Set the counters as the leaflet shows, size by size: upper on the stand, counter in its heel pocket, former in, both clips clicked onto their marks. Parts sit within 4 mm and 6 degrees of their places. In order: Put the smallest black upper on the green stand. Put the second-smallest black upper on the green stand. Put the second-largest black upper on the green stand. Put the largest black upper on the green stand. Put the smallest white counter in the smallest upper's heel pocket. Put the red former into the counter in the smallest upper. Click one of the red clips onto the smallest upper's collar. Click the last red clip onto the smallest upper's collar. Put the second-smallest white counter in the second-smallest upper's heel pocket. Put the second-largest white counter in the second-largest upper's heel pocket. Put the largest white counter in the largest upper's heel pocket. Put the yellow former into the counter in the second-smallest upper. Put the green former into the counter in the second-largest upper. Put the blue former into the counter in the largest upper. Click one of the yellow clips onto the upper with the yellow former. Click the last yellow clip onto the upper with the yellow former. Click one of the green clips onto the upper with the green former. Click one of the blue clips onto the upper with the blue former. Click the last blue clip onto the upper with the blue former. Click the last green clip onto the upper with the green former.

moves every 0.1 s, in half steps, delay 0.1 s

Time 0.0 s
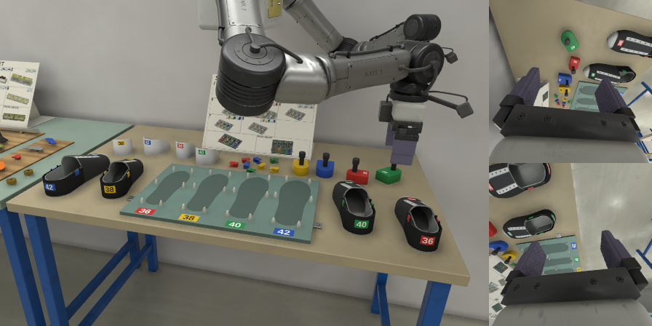C523 R577569432500600500476500403094e500525404 L622560534500600500476500403094e588543602

hold
B500500497
B498500491
B497500482
B495500472
B493500462
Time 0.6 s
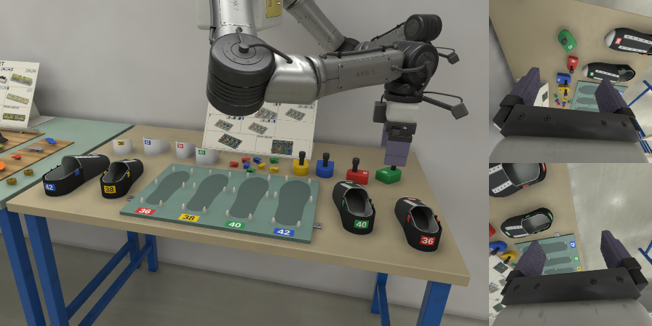C523 R571569428500600500471500404094e492525405 L621560528500600500471500404094e590543598

B491500453
B490499446
B489498439
B488498433
B487498427
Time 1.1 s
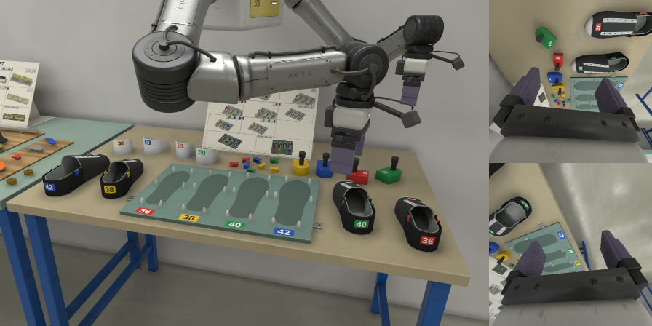C523 R540569417500600500452500412094e459525410 L610560505500600500453500412094e594543579

B486496422
B485495419
B484494417
B485493416
B485492416
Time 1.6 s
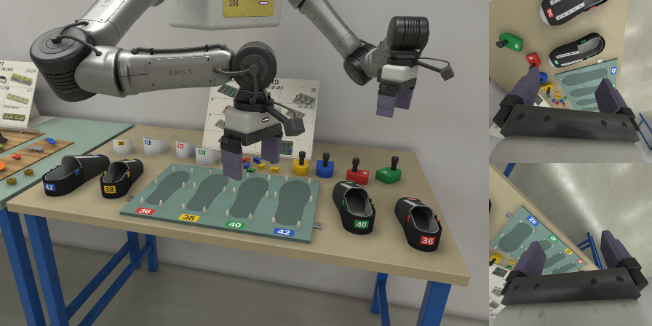C523 R497569410500600500431500428094e422525423 L587560477500600500431500428094e592543556

B486492417
B487491419
B489491422
B490491427
B491491432
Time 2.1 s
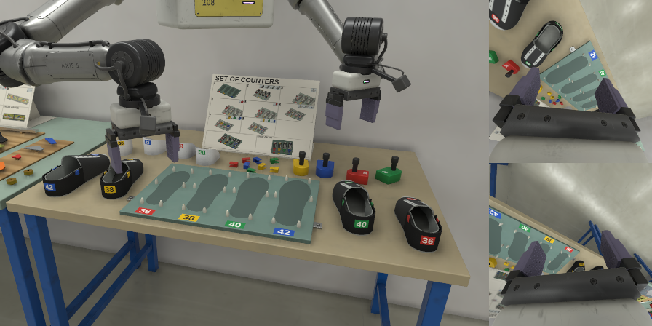C523 R449569414500600500413500451094e379525449 L554560452500600500413500451094e582543526

B492491439
B494492446
B495494454
B496495462
B498496472
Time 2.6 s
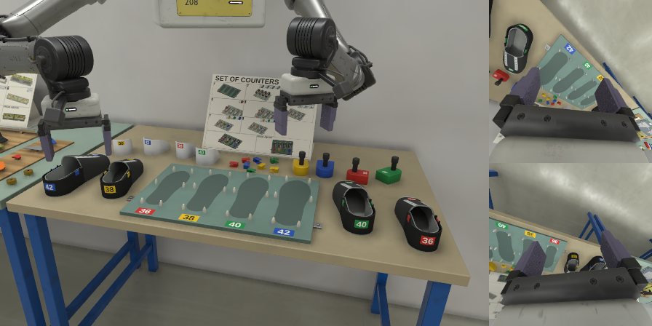C523 R415569425500600500404500471094e352525477 L526560439500600500404500471094e567543503

B499497481
B499499491
hold
hold
hold
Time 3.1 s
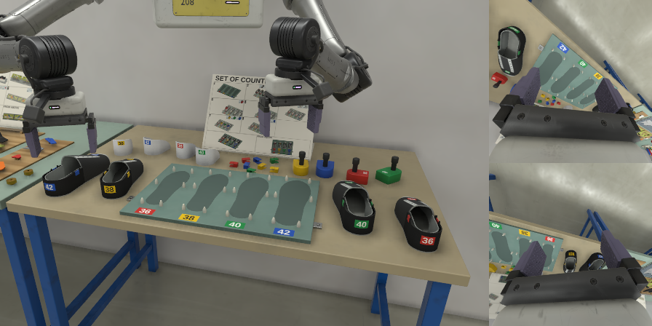C523 R410569427500600500403500474094e349525481 L522560437500600500403500474094e565543500

hold
hold
hold
hold
L528510505500502500500e538488510
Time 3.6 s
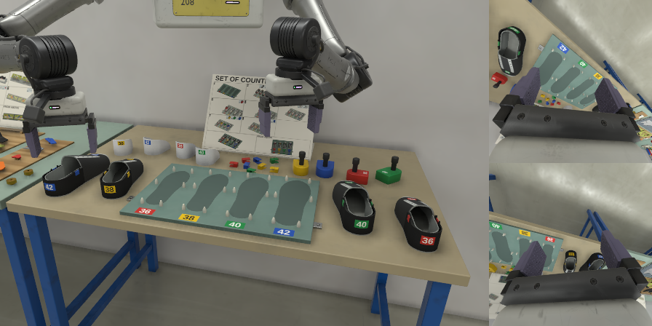C523 R410569427500600500403500474094e349525481 L522560437500600500403500474094e565543500

L560522509500504500500e575472520
L588530514500506500500e600456530
L595534516500508500500e595458540
L599536517500510500500e577470547
L599538517501514502500
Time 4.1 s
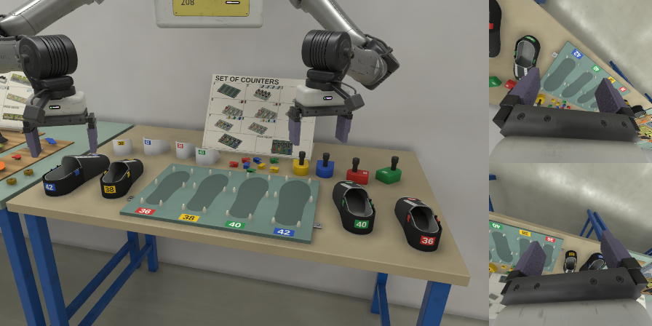C523 R410569427500600500403500474094e349525481 L540566440500600500402500479094e582535506

L599538517501516502500
L598536516500518500500
L598536516499520498500
L598540516500522500500
L600540515500522500500
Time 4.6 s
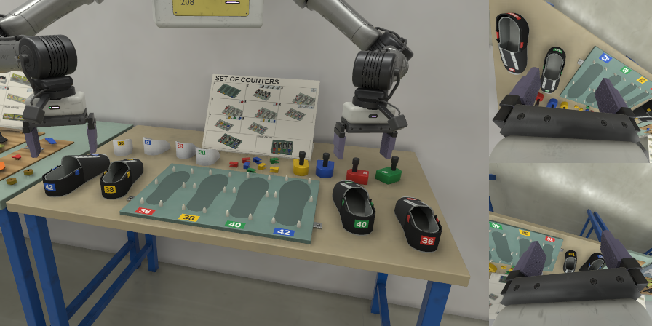C523 R410569427500600500403500474094e349525481 L569578445500600500400500497094e598530521

L597540514500522500500
L598542516499520498500
L595546516499518498500
L594548514500514500500
L591550514500512500500
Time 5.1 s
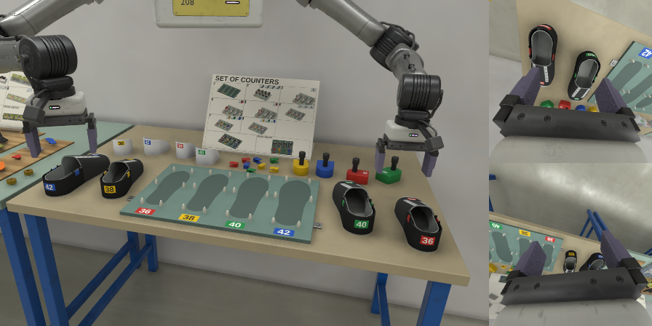C523 R410569427500600500403500474094e349525481 L594589449500600500401500515094e603527529

L586556513500510500500
L574562513499506498500
L546560508499504498500
L518552503
L503532500
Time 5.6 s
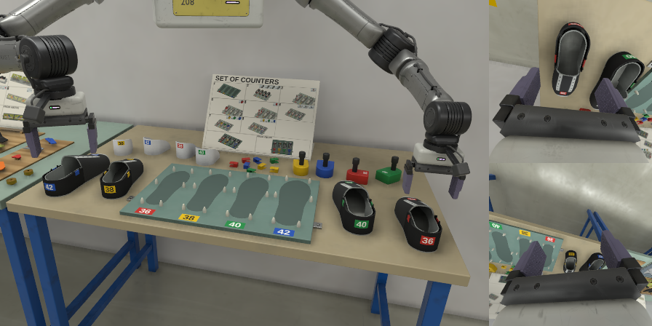C523 R410569427500600500403500474094e349525481 L610604452500600500402500521094e601530529

hold
hold
hold
hold
L498526501
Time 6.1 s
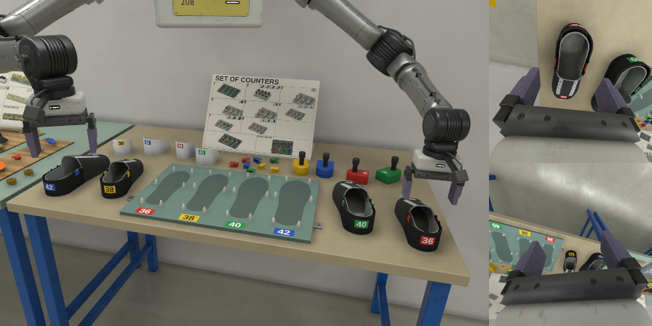C523 R410569427500600500403500474094e349525481 L610605452500600500402500520094e601531529

L500554503
L498570504
L498568501
L502554499
L502538499
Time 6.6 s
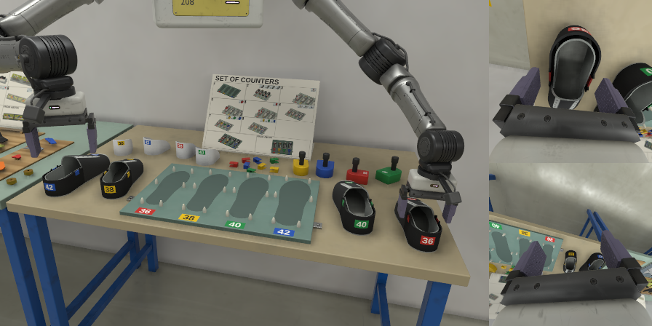C523 R410569427500600500403500474094e349525481 L609621453500600500402500520094e594537523

L500518500
L500506500
hold
L500500500500500500460
L500500500500500500460
L500500500500500500460
hold
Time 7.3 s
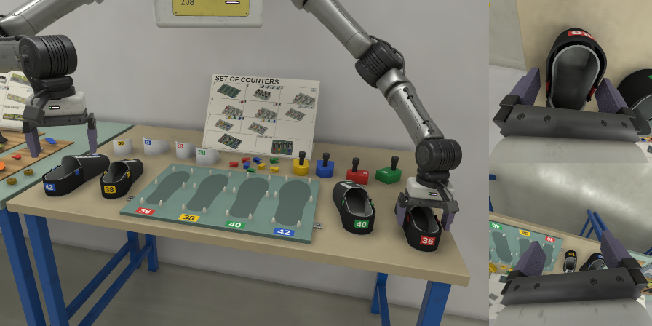C523 R410569427500600500403500474094e349525481 L610624453500600500402500520094e592538522

hold
L500500500500500500460
L500500500500500500460
L500500500500500500460
L500500500500500500490
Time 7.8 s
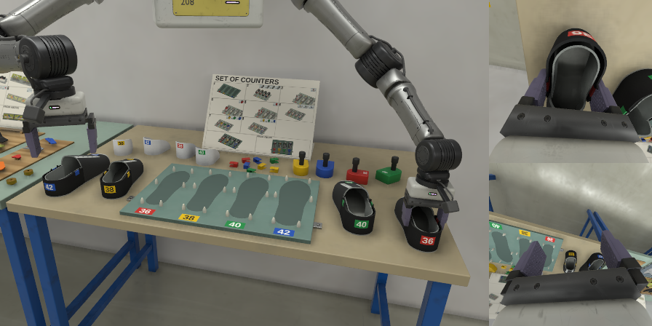C523 R410569427500600500403500474094e349525481 L610623453500600500402500520068e592538522

L500500500500500500490
L500498500500500500490
L500490500
L501480502
L501468502
L500460500
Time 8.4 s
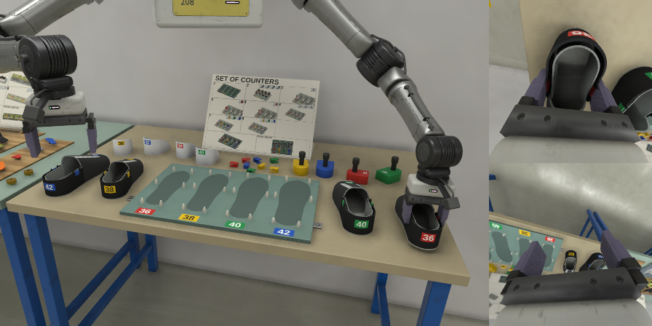C523 R410569427500600500403500474094e349525481 L610621453500600500402500520068e593537523

L500462500
L500468500
L500480500
hold
hold
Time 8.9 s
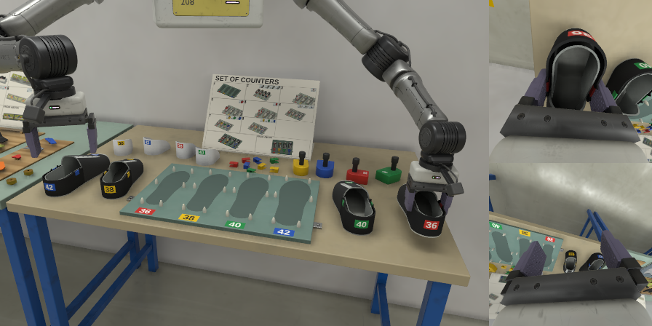C523 R410569427500600500403500474094e349525481 L610613453500600500402500520068e598534527

hold
L484470503
L465442509
L439436518
L416452525
L400466528
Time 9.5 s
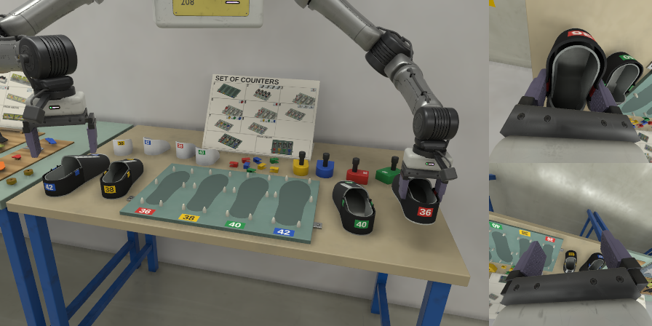C523 R410569427500600500403500474094e349525481 L600602455501600500402501520068e602531534

L396476532
L396482532503500500500
L394488530
L393490529
L393494532501502502500e482520497
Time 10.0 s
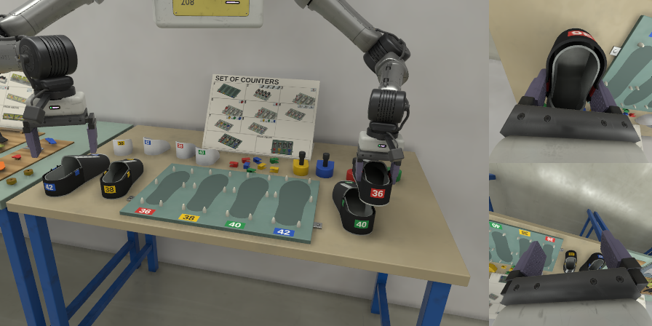C523 R410569427500600500403500474094e349525481 L573597462501600500402501520068e600535537

L393496532
L396498529
L394500528
L394502530500502500500
L394502530
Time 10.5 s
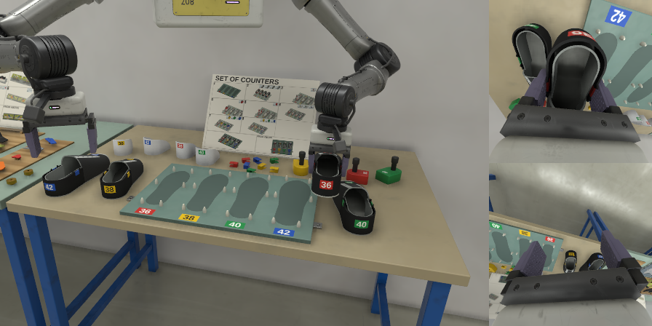C523 R410569427500600500403500474094e349525481 L545596470500600501402500521068e592543535

L396502532
L396504529
L396504529501502502500
L396506529
L394506530
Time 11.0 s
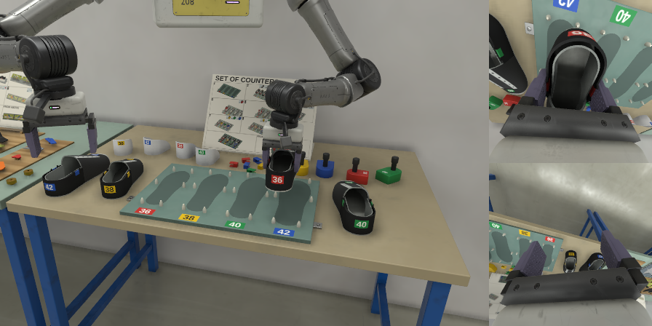C523 R410569427500600500403500474094e349525481 L518597477500600501403500523068e577554531

L394508530
L394510530
L397510531500502500500e423528484
L397510531e423524484
L396510529
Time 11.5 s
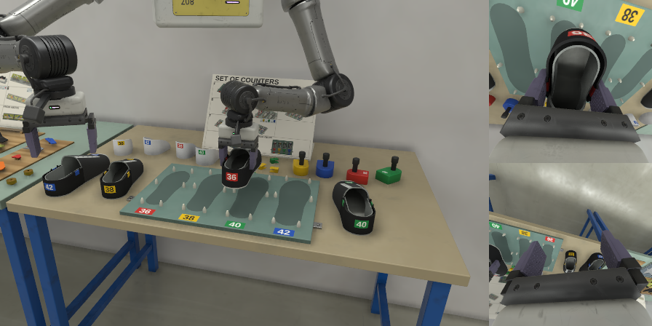C523 R410569427500600500403500474094e349525481 L493599484500600501403500523068e561561528

L396512529
L397514531
L397516531
L397518531
L399522529
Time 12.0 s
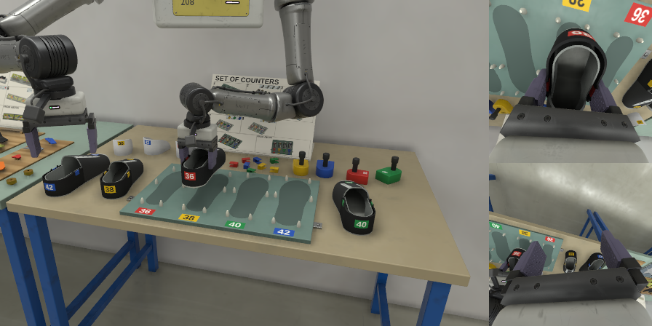C523 R410569427500600500403500474094e349525481 L463603492500600501403500523068e533566527

L400528528500502500500
L409534526e422496501
L439540518
L471540509501500502500
L493528504
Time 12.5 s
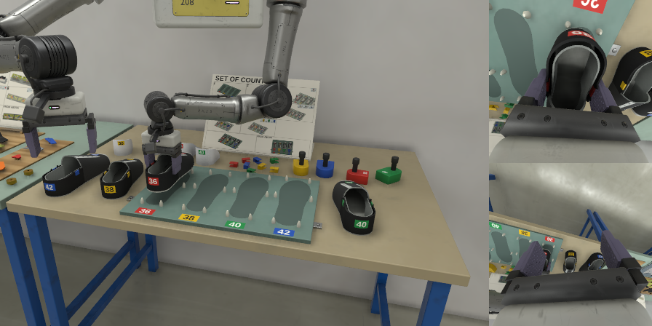C523 R410569427500600500403500474094e349525481 L441612498501600500403501524068e516566528

hold
hold
hold
hold
L499504498
L496510495497500500500
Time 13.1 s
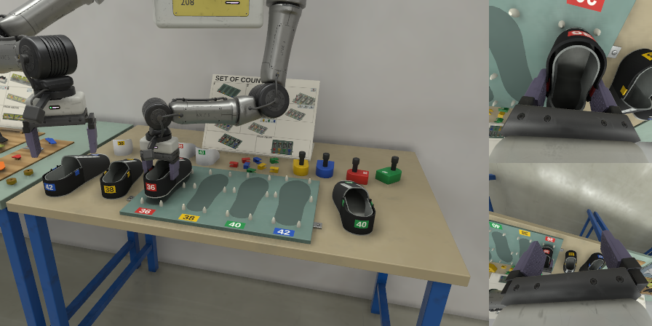C523 R410569427500600500403500474094e349525481 L440615498500600501403500524068e516566528

L495518497
L499522498
L500522500
L501518502
L500510500
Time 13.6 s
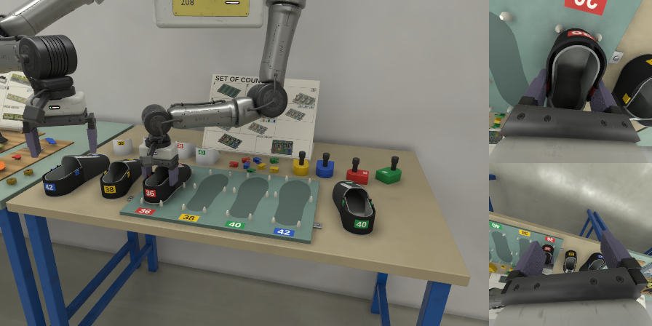C523 R410569427500600500403500474094e349525481 L440620498500600500403500524068e515566529

L500504500
hold
hold
L500502500500500500526
hold
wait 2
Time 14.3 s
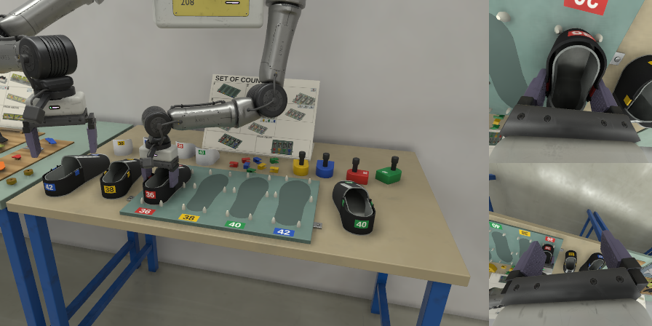C523 R410569427500600500403500474094e349525481 L440621498500600500403500524074e515566529

hold
hold
hold
hold
R498508531 L500480500
R496518566500502500500 L503458500
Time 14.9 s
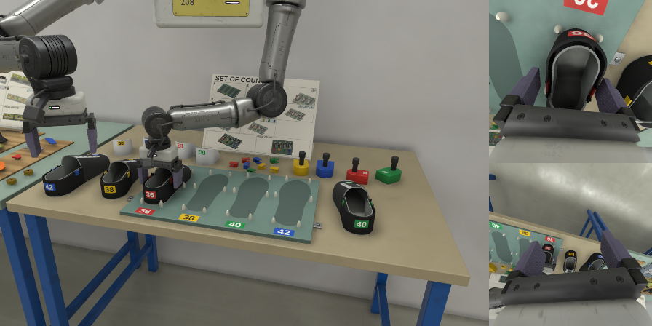C523 R410569427500600500403500474094e349525481 L440621498500600500403500524094e515566529

R493526593500506500500 L507448499
R494528603500506500500 L519448497
R494528606500508500500 L548452488500498500500e546502489
R495530607502510499500 L578460483
R495532607502512499500 L601470479
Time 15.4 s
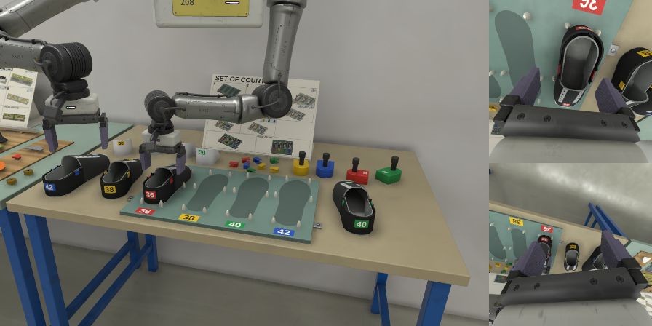C523 R408576452499600499402499479094e338519496 L446607496500600500403500524094e525566527

R495532607500512500500 L605476478500498500500
R494532606500514500500 L606480480
R494534606502514499500 L606482480500496500500
R494536606502514499500 L607484477500496497500e590484504
R492538604501512502500 L607486477500496497500e589480502
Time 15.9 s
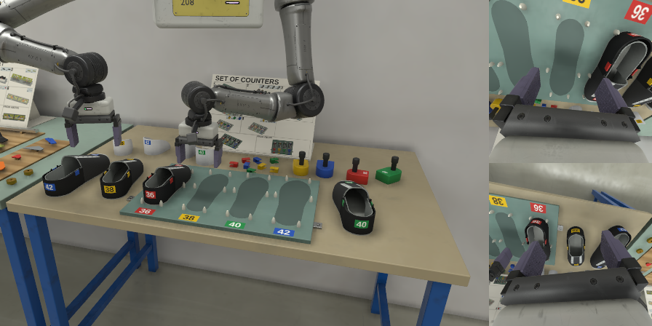C523 R406583478500600500400500490094e332515505 L471601492499600499402499522094e544566529

R494540603501510502500 L607488477500496500500e589478508
R495544602500510500500 L606490480500496500500e587476515
R496552596500508500500 L606490480500496500500e582470516
R495560583500506500500 L605492478502494499500
R498560552 L607494477502494499500
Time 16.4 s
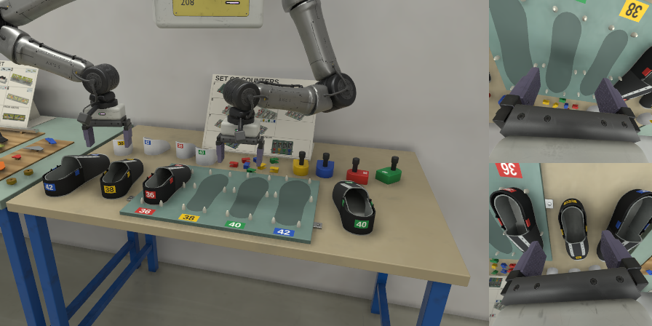C523 R404596506500600500400500500094e331517521 L502598486500600500402500518094e571558533

R498552525 L607494477500496500500
R500532506 L607492477500496500500
L607494477499496498500
L605496478499496498500
L605498478500496500500
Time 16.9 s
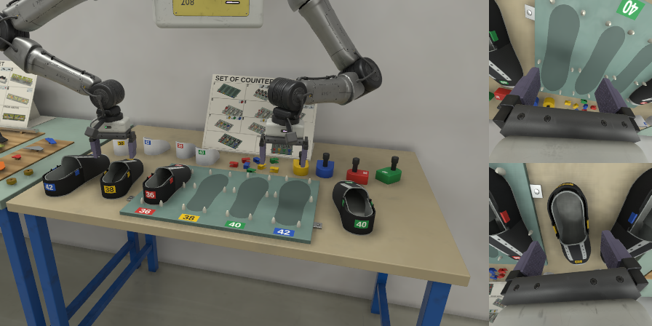C523 R404606512500600500400500501094e333521525 L530596480500600500401500514094e589547539

L607500477500496500500
L608502478500496500500
L606504480
L605508478500498500500
L600516478
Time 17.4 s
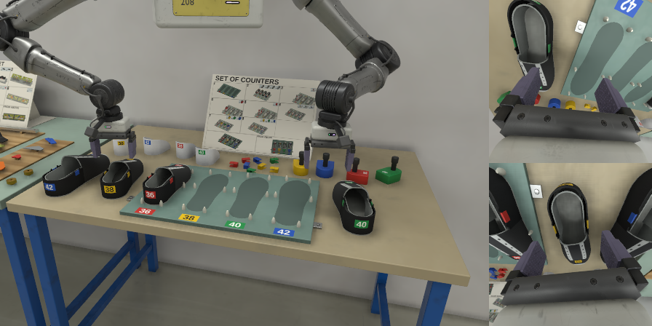C523 R404605512500600500400500501094e333521525 L556597476500600500401500511094e599538544

L591526480
L560536488500498497500
L527540495
L504528499
L498512501
